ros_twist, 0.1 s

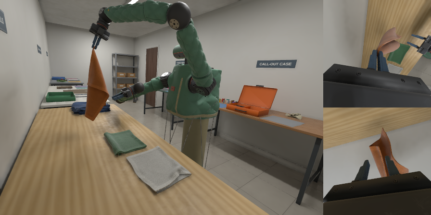R 657 -102 1046, 93 -5 -37, 6 100 0, 45. L 785 -73 1388, 37 0 -93, -93 1 -37, 5. Base. Camera 984 1009 1264, -55 -80 -24, -83 55 6

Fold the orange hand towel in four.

right_twist: {linear: {x: 0.088, y: 0.028, z: -0.046}, angular: {x: -0.04, y: -0.37, z: -0.22}}
right_gripper: {position: 0.039}
left_twist: {linear: {x: 0.000, y: 0.000, z: 0.000}, angular: {x: 0.00, y: 0.00, z: 0.00}}
left_gripper: {position: 0.000}
cmd_vel: {linear: {x: 0.000, y: 0.000}, angular: {z: 0.00}}
